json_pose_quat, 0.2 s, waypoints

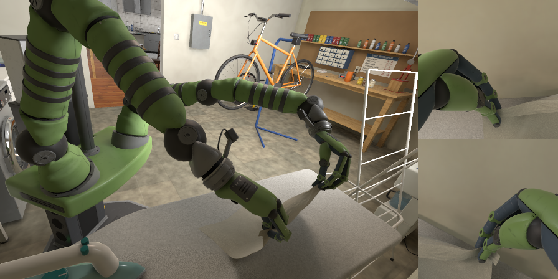R 720 -287 1027, 43 27 -86, 81 -53 24, 0, tips 13 34 146, 24 47 145, 6 50 144. L 858 -77 1027, -9 -50 -86, -81 54 -23, 2, tips 15 -29 147, 24 -45 144, 7 -47 145. Camera 647 -620 1371, -20 86 -46, 95 28 12
{"right": {"position": [0.720, -0.287, 1.027], "rotation": [0.010, -0.834, -0.484, -0.266], "gripper": 0.000, "thumb": [0.013, 0.034, 0.146], "index": [0.024, 0.047, 0.145], "middle": [0.006, 0.050, 0.144]}, "left": {"position": [0.858, -0.077, 1.027], "rotation": [0.157, 0.431, -0.862, 0.214], "gripper": 0.002, "thumb": [0.015, -0.029, 0.147], "index": [0.024, -0.045, 0.144], "middle": [0.007, -0.047, 0.145]}}

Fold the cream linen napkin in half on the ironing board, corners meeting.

{"right": {"position": [0.721, -0.288, 1.026], "rotation": [0.011, -0.833, -0.483, -0.269], "thumb": [0.015, 0.042, 0.145], "index": [0.022, 0.040, 0.142], "middle": [0.006, 0.047, 0.143]}, "left": {"position": [0.860, -0.079, 1.026], "rotation": [0.157, 0.430, -0.862, 0.217], "gripper": 0.000, "thumb": [0.015, -0.036, 0.146], "index": [0.022, -0.039, 0.142], "middle": [0.006, -0.044, 0.143]}}
